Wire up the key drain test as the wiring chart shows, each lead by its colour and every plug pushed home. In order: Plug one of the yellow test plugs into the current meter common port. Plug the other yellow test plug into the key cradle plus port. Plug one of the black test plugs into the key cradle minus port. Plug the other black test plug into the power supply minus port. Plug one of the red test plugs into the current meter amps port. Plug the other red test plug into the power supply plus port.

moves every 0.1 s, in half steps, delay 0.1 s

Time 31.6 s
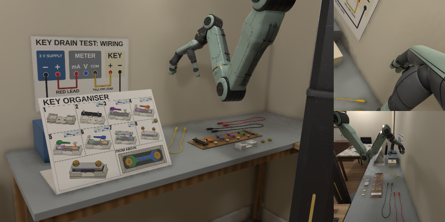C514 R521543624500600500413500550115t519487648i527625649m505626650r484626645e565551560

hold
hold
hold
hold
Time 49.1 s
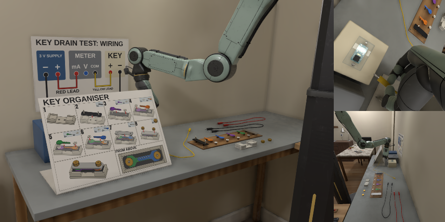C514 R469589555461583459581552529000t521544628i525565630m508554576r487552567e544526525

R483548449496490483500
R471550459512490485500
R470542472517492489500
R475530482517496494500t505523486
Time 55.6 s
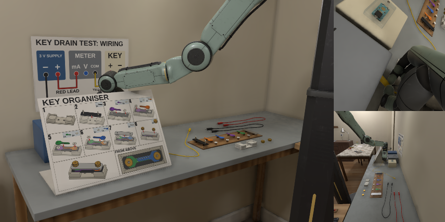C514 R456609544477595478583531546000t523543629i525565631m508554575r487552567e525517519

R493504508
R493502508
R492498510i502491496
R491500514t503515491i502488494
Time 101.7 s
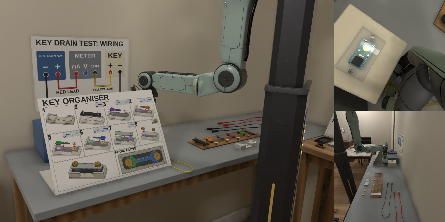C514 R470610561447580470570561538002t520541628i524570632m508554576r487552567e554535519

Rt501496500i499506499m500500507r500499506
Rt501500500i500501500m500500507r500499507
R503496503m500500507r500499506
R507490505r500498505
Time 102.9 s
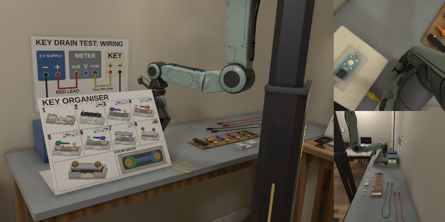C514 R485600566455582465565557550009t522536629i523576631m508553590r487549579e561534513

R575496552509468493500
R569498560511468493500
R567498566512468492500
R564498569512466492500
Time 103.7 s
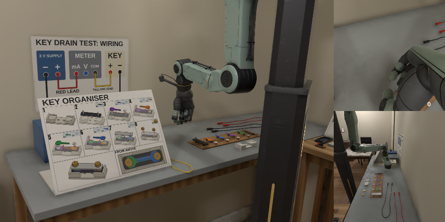C514 R517599593482590461535543583009t522536629i523576631m508553590r487549579e558534511

R565498565515468495500
R565500565515468495500
R563500564514468497500
R563500564514468497500
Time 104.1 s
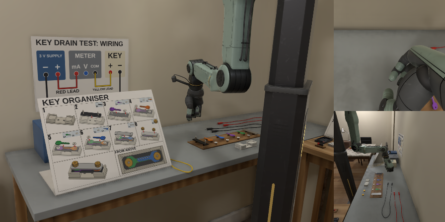C514 R532599608493594467514533593009t522536629i523576631m508553590r487549579e555535515

R563502564516468497500
R563502564515468499500
R564506563515468499500
R565508561515470499500
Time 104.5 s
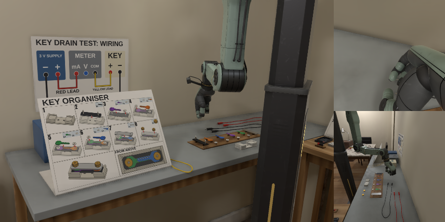C514 R546599622501597476490524597009t522536629i523576631m508553590r487549579e554535522

R562512557515470501500
R559518554515470501500
R553524546514474503500
R544526536512478502500
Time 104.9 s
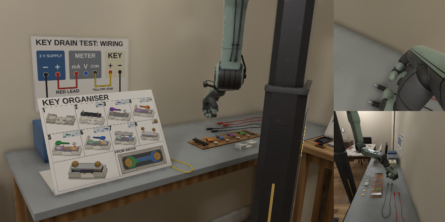C514 R560603635504599487467514593009t522536629i523576631m508553590r487549579e557534533

R531530525508484501500
R518532515504490500500
R506520507
R502506501502500501500
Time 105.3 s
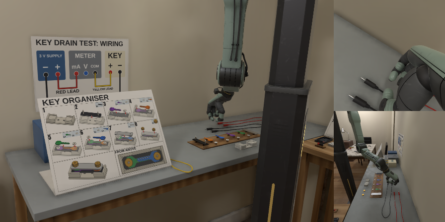C514 R566610641504600492457509590009t522536629i523576631m508553590r487549579e559533539

hold
hold
R481508488
R465516480501502498500
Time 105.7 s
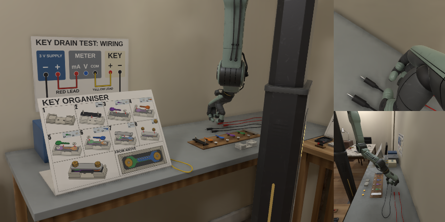C514 R566610640503600493457508590009t522536629i523576631m508553590r487549579e559533538

R470526482
R485530490
R494528493
R498520499
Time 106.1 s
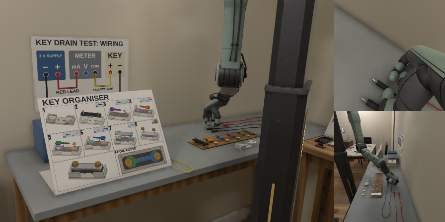C514 R560616637504600493458508590009t522536629i523576631m508553590r487549579e557534535

R500514500
R500510500
R500504500
hold
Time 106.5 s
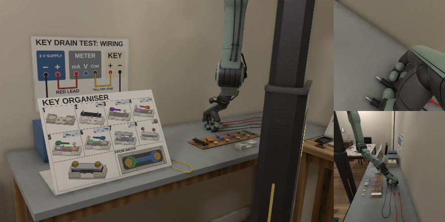C514 R560619637504600493458508590009t522536629i523576630m508553590r487549579e557534536

R500502500
hold
hold
hold
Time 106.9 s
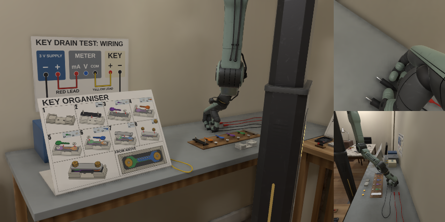C514 R560619637504600493458508590009t522536629i524576630m508553590r487549579e557534536

Rt500503500i500496500
Rt500504500
Ri500495500
Rt500503500i500495500
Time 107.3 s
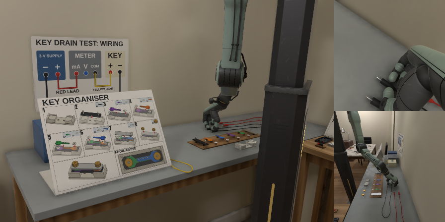C514 R560619637504600493458508590004t522539629i524572630m508553590r487549579e557534536

Ri500495500
Rt500502500i500495500
Rt500503500i500495500
Rt500499500i500499500
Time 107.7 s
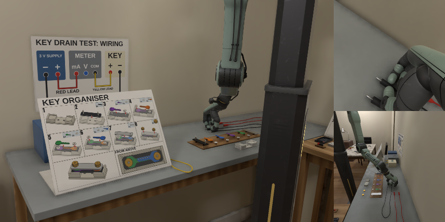C514 R560619637504600493458508590000t522541629i525567631m508553590r487549579e557534536

Rt500502499i500499499m500500499r500500499
Rt501503498i501498498m500499496r500500497
Rr500500496
Rt501504499i501496499m500500496
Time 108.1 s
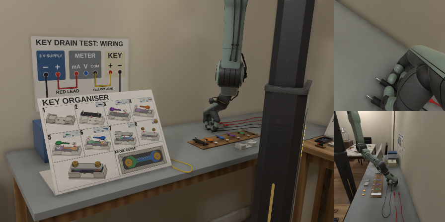C514 R560619637504600493458508590000t522541628i525567630m508552587r487549577e557534536

Rm500500496r500500497
Rm500500496r500500497
Rm500500497r500501497
R498496499m500500499r500501499
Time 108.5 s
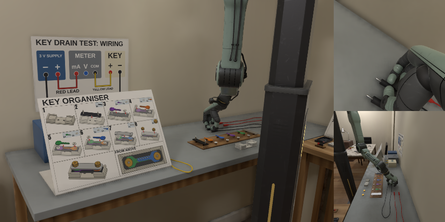C514 R560619637504600493458508590000t522542629i525567631m508552582r487549573e557534536

R498490499m500500502r500500501
R500482500t500504498i500496498r500500502
R501476498t500506498i500495497
R497462497i501494497
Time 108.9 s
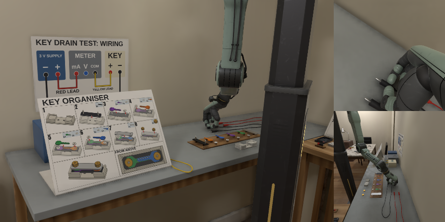C514 R560615637504600493458508590000t522542629i525567631m508552584r487549574e557534534

R490446492496502499500
R470440478493506495500t501507497i501493496
R448444461490508492500
R434460447489508489500t502508496i502491495m500500499
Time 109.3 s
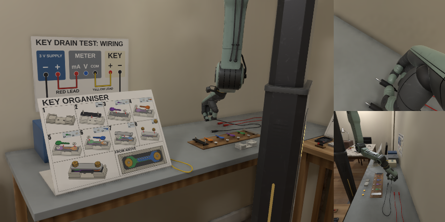C514 R554603632507599489462513591000t522542629i525567631m508552584r487549575e555535527

R427478438488510491500
R425494433488514493500
R425504433488516493500t501510496i501490494r500500499
R429506433487520495500
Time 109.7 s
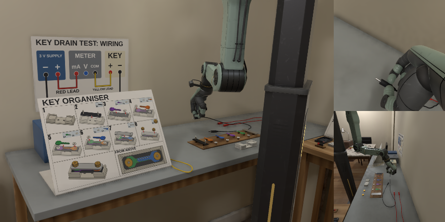C514 R538600617512597480472523593000t523543628i525567631m508552583r487549574e554535517

R432504432489526496500t501511495i502489493m500501499
R438504432490532498500
R445502436491534501500t502512495i503488493r500500499
R450500440491534501500
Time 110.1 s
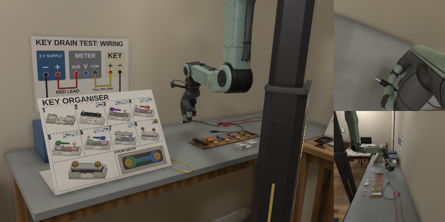C514 R524601602509595470495530595000t522543628i526567631m508553582r487549573e557534511

R455498443491534501500t502512494i502486492m500500499r500500498
R460496447493534502500
R463496450492534503500t502513493i501485490r500501499
R465498451492534503500
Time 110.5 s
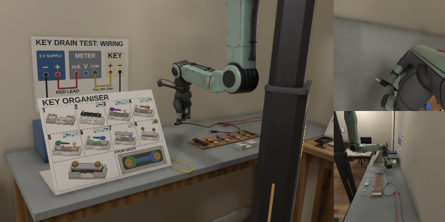C514 R514600589499594465520535592000t522543629i524567632m508553581r487550572e561534509

R465498451495534502500t502515493m500500499
R466500453495534502500t502515492i503484489r500500499
R465502457494534504500
R466504459496534505500t503516491i504483488m500500499
